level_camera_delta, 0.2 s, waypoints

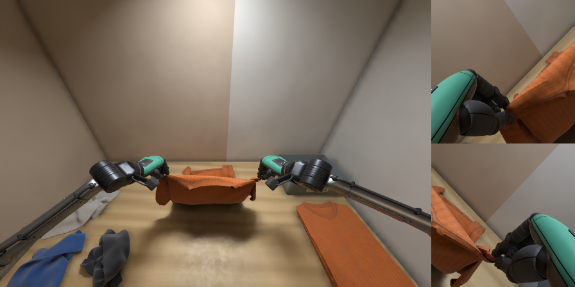R 181 420 385, -8 96 26, -30 -27 91, 0, tips 14 44 123, 23 53 126, 5 41 122, -12 47 122, -28 49 109. L -200 421 385, 8 96 27, -29 28 -92, 0, tips 17 -43 125, 22 -57 127, 4 -46 125, -12 -47 121, -28 -49 109. Base. Head 0 34. Camera 727, 0 57 82, 100 0 0

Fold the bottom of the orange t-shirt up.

R500501499500500500501t508538475i494471485m501493496r500500500l500500500 L500500499t505457472i497529486m502511493r500499500l500499500
